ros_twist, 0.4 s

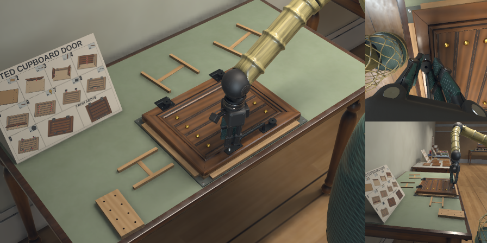R 565 96 100, 0 0 -100, 93 -38 0, 25. Base. Camera -282 962 1361, 56 -44 -70, -61 -79 1

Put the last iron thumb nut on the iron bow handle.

twist: {linear: {x: -0.001, y: 0.001, z: -0.009}, angular: {x: 0.00, y: 0.00, z: 0.00}}
gripper: {position: 0.013}
cmd_vel: {linear: {x: 0.000, y: 0.000}, angular: {z: 0.000}}
